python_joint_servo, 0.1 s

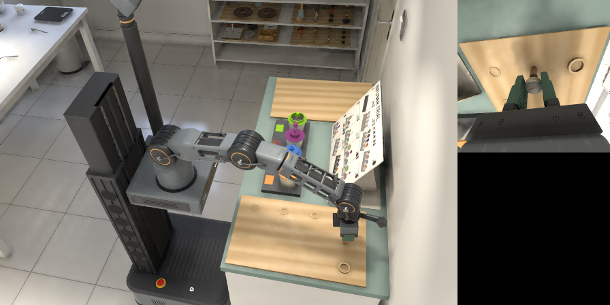R joints 11 67 45 1 62 -17, 696 -120 77, 10 0 -99, 9 -100 1, 27. Torso joints 480. Base. Camera 566 -885 1268, -21 65 -73, 97 23 -8
arm.servo_j([0.192, 1.166, 0.782, 0.022, 1.091, -0.296])
arm.gripper.move(0.027)
torso.move(0.480)
base.move(0.000, 0.000, 0.000)

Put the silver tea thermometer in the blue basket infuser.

arm.servo_j([0.192, 1.133, 0.783, 0.022, 1.123, -0.295])
arm.gripper.move(0.022)
